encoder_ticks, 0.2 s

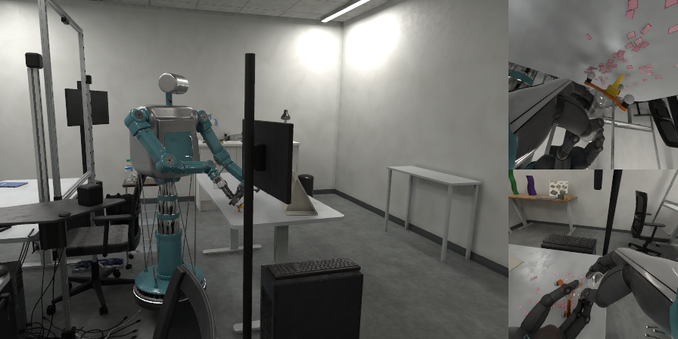R joints 38 -10 -83 71 -14 -82 143, 430 136 114, 37 48 -80, 71 -69 -8, 20, tips 14 33 122, 25 65 124, 7 70 124. L joints 17 26 -22 60 105 -69 114, 443 158 87, 54 -83 11, 47 41 78, 20, tips 15 -33 123, 24 -69 124, 7 -67 124. Torso joints 404. Base. Camera 1846 -1386 626, -62 76 -17, 77 63 1
2475,1936,1100,2856,1887,1117,3677,20,14,33,122,25,65,124,7,70,124,2237,2342,1796,2726,3245,1260,3341,20,15,-33,123,24,-69,124,7,-67,124,404,0,0,2048

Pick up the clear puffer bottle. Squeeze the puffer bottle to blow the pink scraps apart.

2476,1940,1101,2861,1888,1115,3676,5,19,62,110,22,49,119,6,53,118,2236,2342,1798,2725,3246,1260,3337,5,19,-62,110,22,-55,120,6,-53,118,404,0,0,2048
